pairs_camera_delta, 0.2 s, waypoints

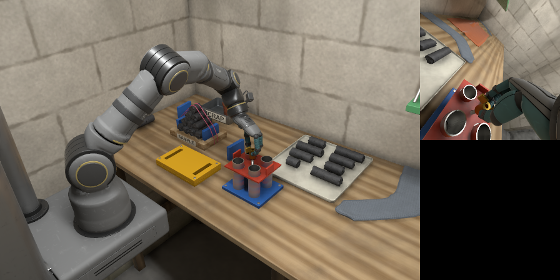R 128 32 1073, 6 85 51, 52 41 -75, 12, tips 13 25 104, 20 49 105, 6 49 105. Base. Camera 734, -6 -86 -51

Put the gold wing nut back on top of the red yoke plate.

position x=+1 y=+19 z=+11 rotation rx=+0.5 ry=+0.2 rz=-0.4 grip=-12 thumb thumb_x=+1 thumb_y=+10 thumb_z=-2 index index_x=-1 index_y=-6 index_z=-2 middle middle_x=+0 middle_y=-3 middle_z=-1 | base forward=+0 left=+0 turn_left=+0.0
